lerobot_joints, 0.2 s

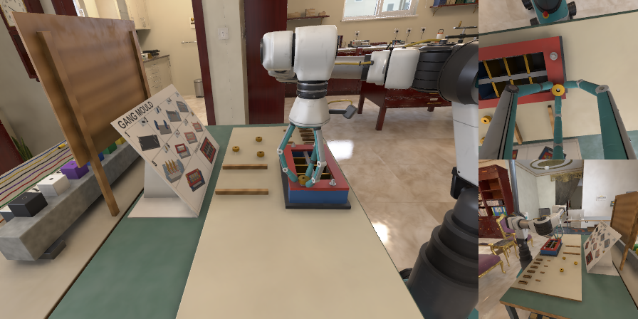R joints 96 39 -77 112 -86 102 -147, 445 -81 89, 1 0 -100, 76 65 0, 27, tips 0 -19 199, 18 10 199, -18 10 199. Torso joints 257. Base. Camera 641 392 417, -7 -88 -47, -99 12 -6
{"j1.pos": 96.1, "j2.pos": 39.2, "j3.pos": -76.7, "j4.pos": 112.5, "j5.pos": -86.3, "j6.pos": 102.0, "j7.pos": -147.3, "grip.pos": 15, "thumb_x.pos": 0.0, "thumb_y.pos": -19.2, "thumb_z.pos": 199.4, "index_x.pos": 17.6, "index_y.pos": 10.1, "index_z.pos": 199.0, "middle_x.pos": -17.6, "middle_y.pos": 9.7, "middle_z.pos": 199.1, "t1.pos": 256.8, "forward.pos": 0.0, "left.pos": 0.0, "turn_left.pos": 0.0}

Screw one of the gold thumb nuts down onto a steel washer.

{"j1.pos": 96.6, "j2.pos": 39.3, "j3.pos": -77.5, "j4.pos": 112.5, "j5.pos": -86.0, "j6.pos": 101.5, "j7.pos": -121.2, "grip.pos": 12, "thumb_x.pos": 0.0, "thumb_y.pos": -15.7, "thumb_z.pos": 198.0, "index_x.pos": 12.2, "index_y.pos": 7.1, "index_z.pos": 197.6, "middle_x.pos": -12.4, "middle_y.pos": 7.1, "middle_z.pos": 197.7, "t1.pos": 256.9, "forward.pos": 0.0, "left.pos": -0.1, "turn_left.pos": 0.0}
